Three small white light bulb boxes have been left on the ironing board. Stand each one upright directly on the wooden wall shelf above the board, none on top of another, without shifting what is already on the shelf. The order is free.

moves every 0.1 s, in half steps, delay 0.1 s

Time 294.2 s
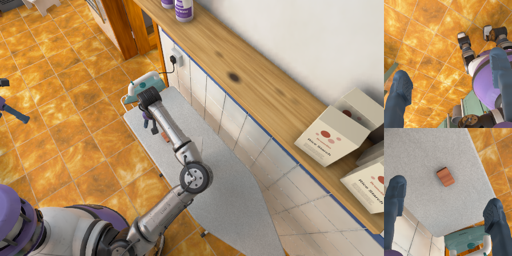C562 R460716366500600500401500516100e501674298 L327678358500600500599500484100e271644306

hold
R500494500 L500494500
R500480500e500482500 L500480500e500482500
R500464500e500464500 L500464500e500464500
R500454500e500456500 L500456500e500456500
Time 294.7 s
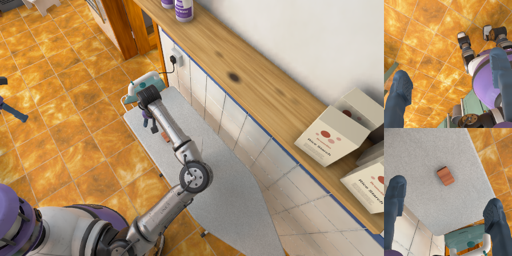C562 R460712366500600500401500516100e501672298 L328675358500600500599500484100e271643306

R500454500e500456500 L500454500e501456499
R500460500e500458500 L500458500e500458500
R500472500e503466500 L500472500e496466501
Re503482497
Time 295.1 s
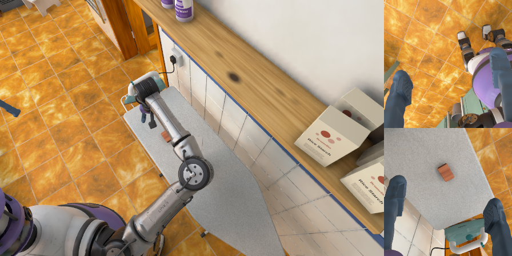C562 R460703366500600500401500516100e501662298 L328665358500600500599500484100e271633306

hold
hold
hold
hold
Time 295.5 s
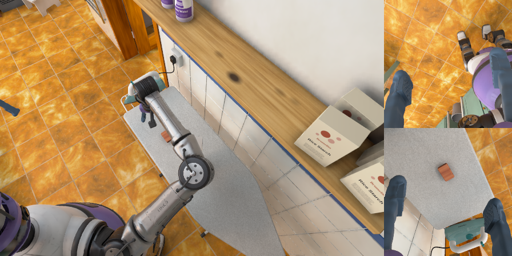C562 R461702366500600500401500516100e501660298 L327665358500600500599500484100e271631306

R501492490500512506500
R504486479502524513500
R511480466504538518500
R515474456505552524500
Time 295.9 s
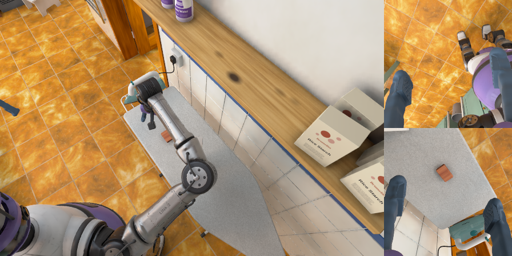C562 R461700362494600502404494528100e503660295 L327665358500600500599500484100e271631306

R518472450503556528500
R519472452503558528500
R521474453503558528500
R522474454505558530500e537524419
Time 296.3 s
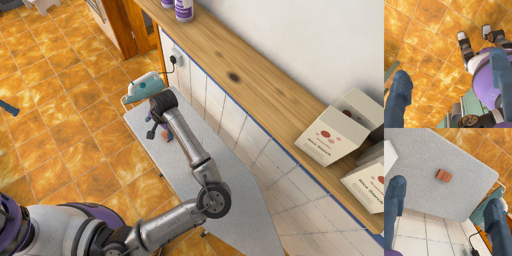C562 R465694352476596512429474565100e514664280 L327665358500600500599500484100e271631306

R523474453505558530500
R526474453503558528500
R529476456503558528500
R531478457503558528500
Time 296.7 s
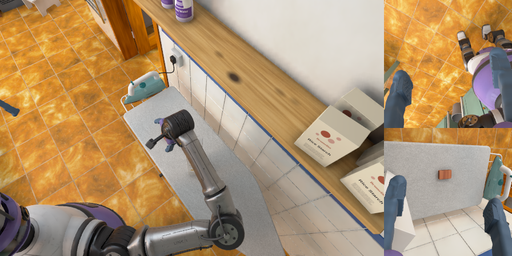C562 R471688341465589530472460587100e521672262 L328665358500600500599500484100e271631306

R532480456503558528500
R535482456503558528500
R539484457503558528500
R540484458503558528500
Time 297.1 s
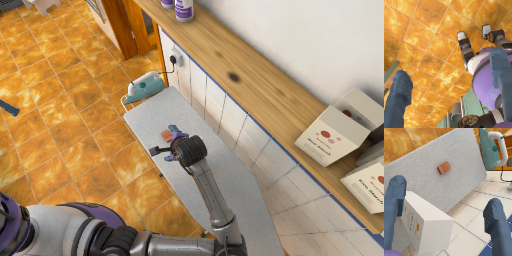C562 R478684332464579549521456587100e524683245 L328665358500600500599500484100e271631306

R542486460505558530500
R543490461503558528500
R539496471503558528500e490550465
R532502484505558527500
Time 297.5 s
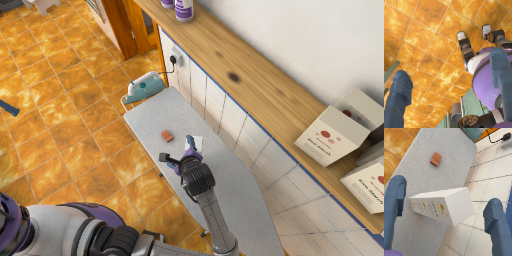C562 R488681323474570566566463565100e523696232 L328665358500600500599500484100e271631306

R527510495505558527500
R521518504503558528500
R517522511505558530500
R516524515505558527500
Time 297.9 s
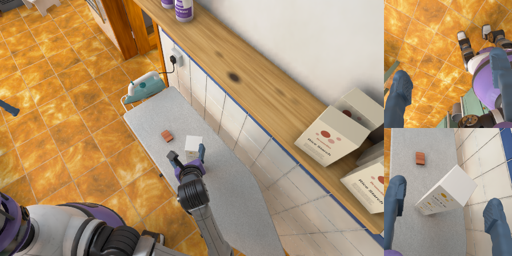C562 R493684322492564577594479527100e520703227 L328665358500600500599500484100e271631306

R512526517503554525500e501502499
R509524517505548524500e502496510
R506516514503534517500
R503510508502518510500
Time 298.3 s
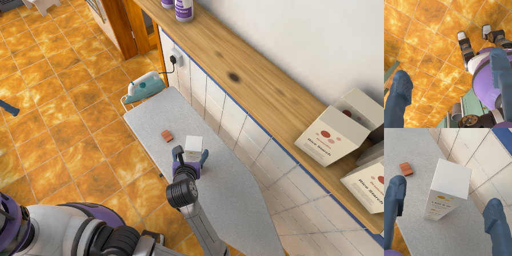C562 R496689326510561578599497489100e520704226 L328665358500600500599500484100e271631306

R500506503501508504500
hold
hold
hold
R507514515500496500500
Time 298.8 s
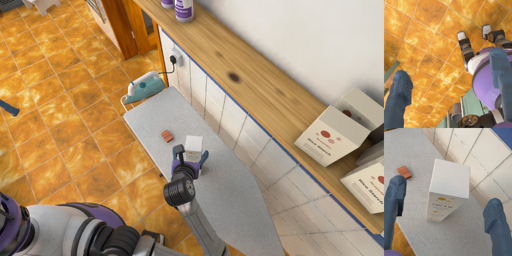C562 R496690327513561578599500483100e520703226 L328665358500600500599500484100e271631306

R513530530500492500500
R513544535500492500500
R509552537500494500500
R506554534
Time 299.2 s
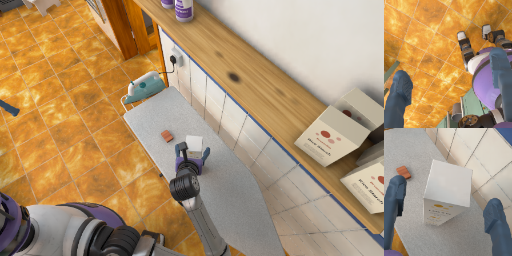C562 R498696332510561578599500488100e520703225 L328665358500600500599500484100e271631306

R503550531
R502542524
R502532516500500500460
R502518510500500500460
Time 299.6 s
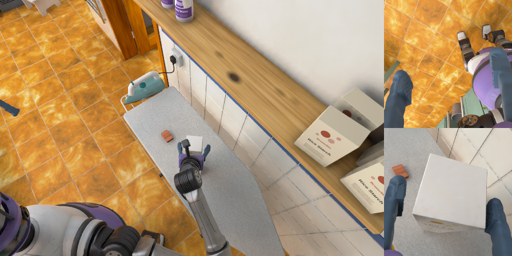C562 R499707339509562578599500489100e520702225 L328665358500600500599500484100e271631306

R500504506500500500460
R500500503500500500464
hold
hold
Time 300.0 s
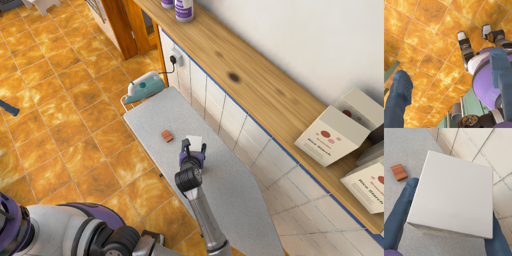C562 R499710340509562578599500489066e521701226 L327665358500600500599500484100e271631306

hold
hold
R500500500500500500493
R500500500500500500504
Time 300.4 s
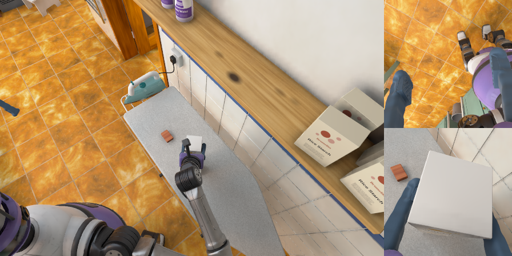C562 R499710340509562578599500489064e521701226 L327665358500600500599500484100e271631306

hold
R500500500500500500504
R500494500
R501470499e503500511
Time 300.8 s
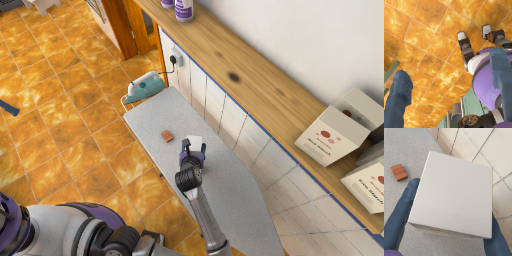C562 R499710340509562578599500489063e521701226 L328665358500600500599500484100e271631306

R503442497500502500500e506494525
R508420494500506500500
R518406490500512500500
R529402484500518500500
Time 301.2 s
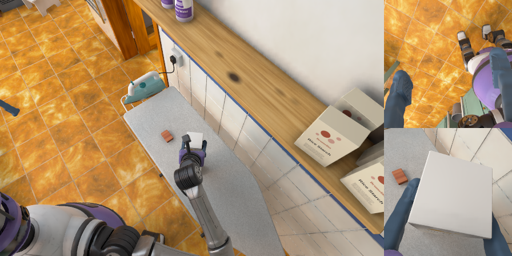C562 R500698340510562578599500487063e522699230 L328665358500600500599500484100e271631306

R538400481500522500500
R542400480500524500500
R544400478500526497500
R541400478500526497500
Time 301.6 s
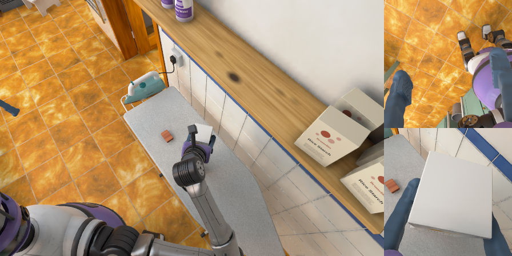C562 R508676335522562576596501472063e524691237 L328665358500600500599500484100e271631306

R541400478500524500500
R542400477500524500500
R542402477501526499500e492440534
R542402477501526499500e488434530
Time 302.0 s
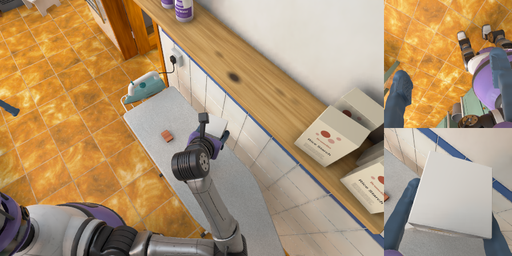C562 R517654330535562570589501455063e524680246 L328665358500600500599500484100e271631306

R542398477500526497500e483432531
R542400480499526499500e478430531
R544402481501526499500e474428530
R552404487501526499500e469430529
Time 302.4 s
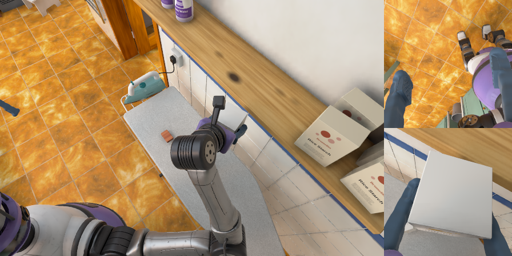C562 R526631325548562562579500439063e520665253 L327665358500600500599500484100e271631306

R562412496500526497500e465432527
R577436519500524497500
R588462541501520496500
R593486557501516496500
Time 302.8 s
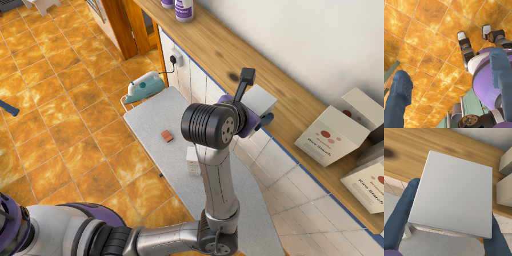C562 R540613324558563552566501425063e512650259 L327665358500600500599500484100e271631306

R589504561501512496500
R567514549501508496500
R546520533
R526514517500502497500
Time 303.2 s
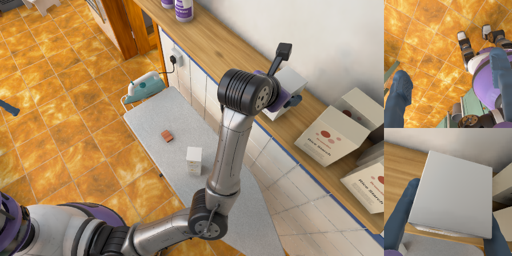C562 R557613336563562547559500419063e507645268 L328665358500600500599500484100e271631306

hold
hold
hold
R500502500
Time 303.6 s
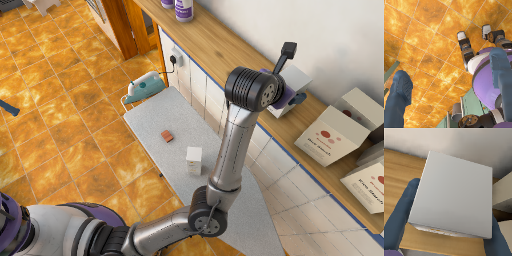C562 R561614338564562546559500419063e508646269 L328665358500600500599500484100e271631306

R500506500
R500510500
R500510500
R500510500
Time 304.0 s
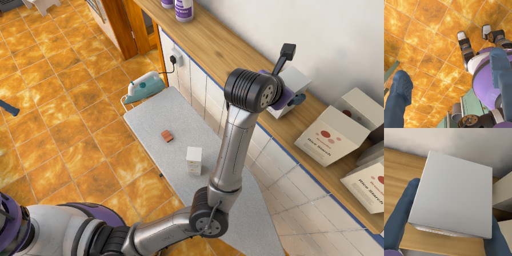C562 R560616338564561546559500419063e508647269 L328665358500600500599500484100e271631306

R500510500
R500510500
R500500500
hold
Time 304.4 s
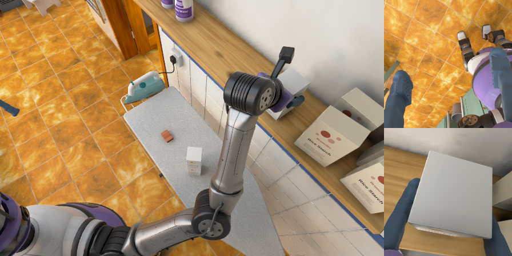C562 R560617338564561547559500419063e510648268 L327665358500600500599500484100e271631306

hold
hold
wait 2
R501500501500500500525
hold
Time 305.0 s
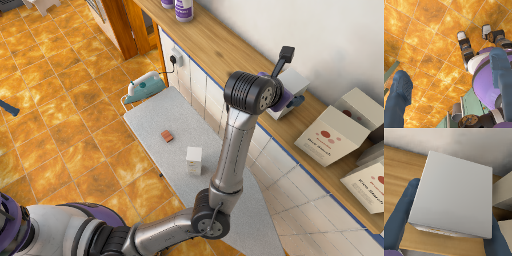C562 R560617338564562546559500419063e509648268 L327665358500600500599500484100e271631306

hold
hold
hold
hold
R477500483
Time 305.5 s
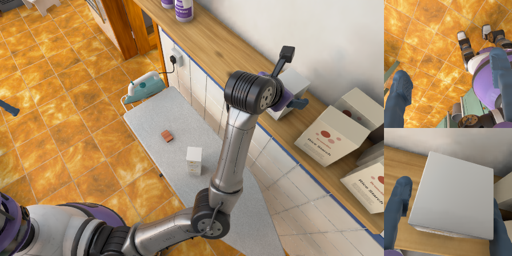C562 R561617338564562546559500419088e509648268 L327665358500600500599500484100e271631306

R453498465500500500512
R434494450
R420496442
R413504440501496501500
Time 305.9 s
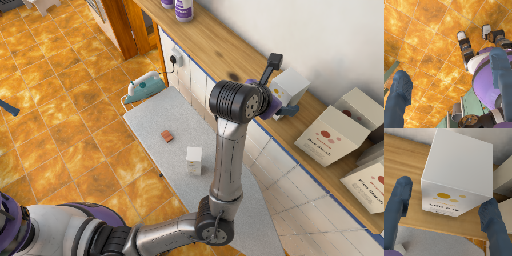C562 R552616331564561546559500419088e512650263 L328665358500600500599500484100e271631306

R412516447500492503500e514514455
R419542463499486501500e516520446
R426566478499480501500e522540452
R438584495497474503500
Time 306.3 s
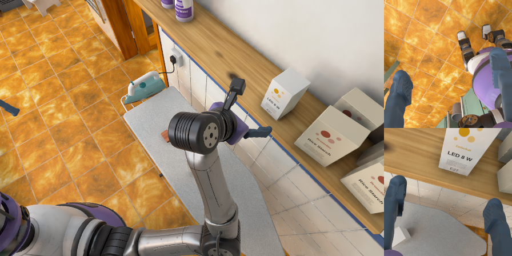C562 R532620321562560550563500423100e516655253 L327665358500600500599500484100e271631306

R445594508497470503500
R448596513499468504500
R448594511499468504500
R446594509499468501500
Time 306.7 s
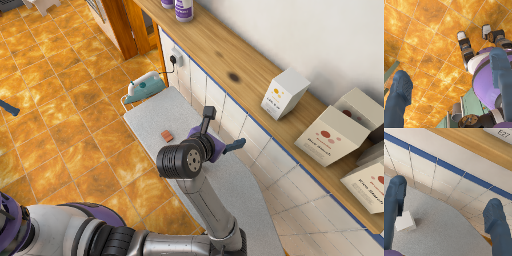C562 R520640321550561562578500437100e521669247 L328665358500600500599500484100e271631306

R448596511499470501500
R449596512499470501500
R452598512499470501500
R458600509499472501500
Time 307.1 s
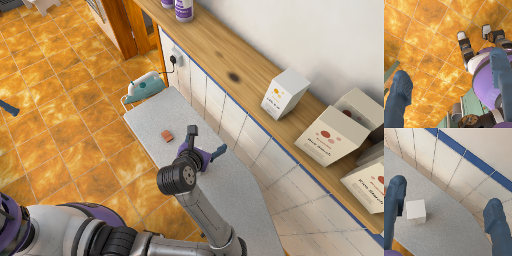C562 R508661323535561571590499457100e524685241 L328665358500600500599500484100e271631306

R463600509500476503500
R472602509500478503500
R479604510499480501500e482570455
R485604510500484500500e477566458
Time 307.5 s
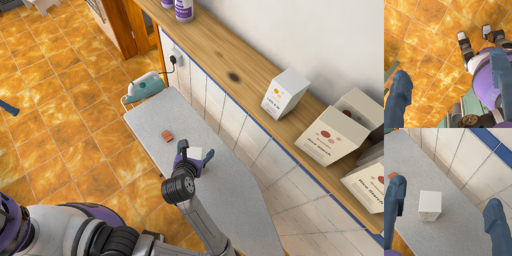C562 R500683326521561576597500474100e522700231 L327665358500600500599500484100e271631306

R490602510500486500500e474560452
R494602509500488500500e470550451
R499598507500490500500e470542454
R500578506500492500500e475528465
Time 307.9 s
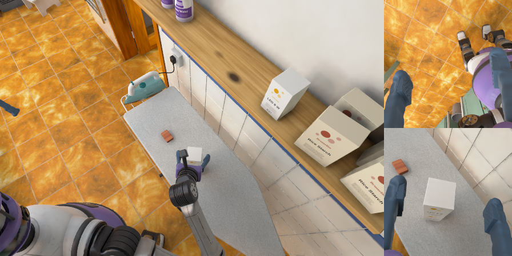C562 R498706328512561578599500485100e516713221 L328665358500600500599500484100e271631306

R501552504e484516479
R500526503
hold
hold
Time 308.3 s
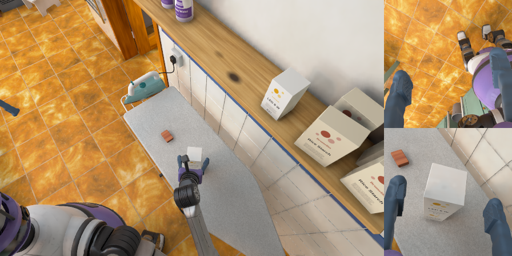C562 R498719329510561578599500488100e513717215 L328665358500600500599500484100e271631306

hold
R502518510
R503536520
R503548525500498500500
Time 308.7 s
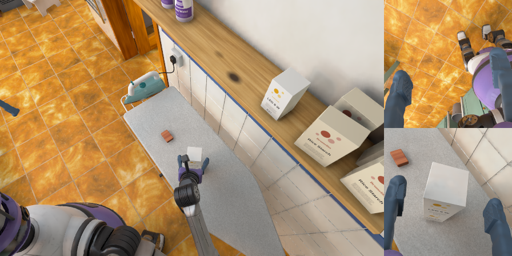C562 R498722330510561578599500488100e513717215 L327665358500600500599500484100e271631306

R503554528
R503552528e513472513
R502548527e517462514
R502540521e514466517
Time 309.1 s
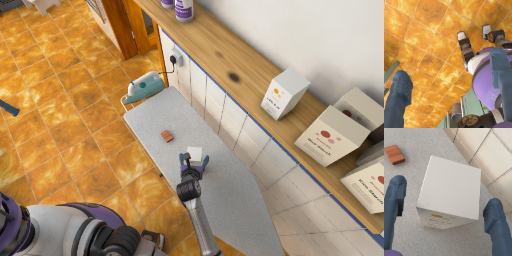C562 R499733337509562578599500489100e515713217 L328665358500600500599500484100e271631306

R502530516500500500460e512470517
R502516510500500500460e509476511
R500504506500500500460e506486506
Re503492503
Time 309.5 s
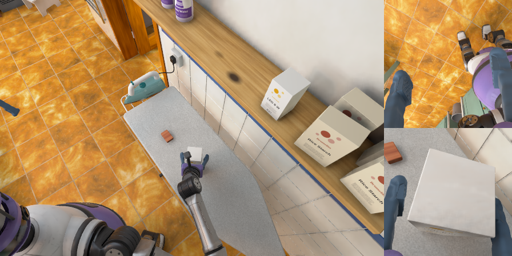C562 R499739340509562578599500489092e518706220 L328665358500600500599500484100e271631306

R500498500500500500477
hold
R500500500
hold
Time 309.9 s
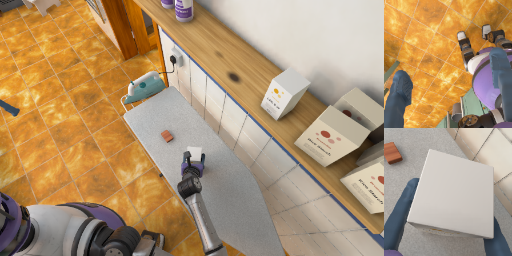C562 R499738340509562578599500489064e518705220 L328665358500600500599500484100e271631306

R500500500500500500492
hold
R500500500500500500504
hold
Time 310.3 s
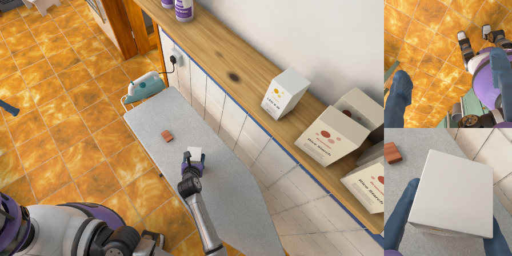C562 R499739340509562578599500489063e518705220 L328665358500600500599500484100e271631306

R500494500
R500470500
R501444499500502500500
R506420500500506500500
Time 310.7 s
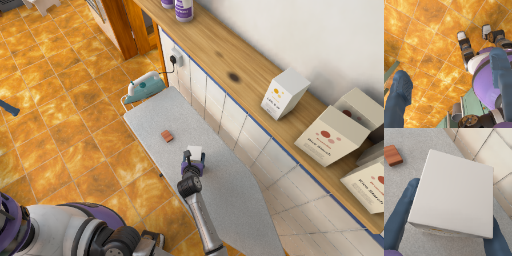C562 R499734340509562578599500489063e518705221 L328665358500600500599500484100e271631306

R510406501500510500500
R518400501500514500500e512490528
R524398501500518500500e513482538
R527396501500520500500e515472545
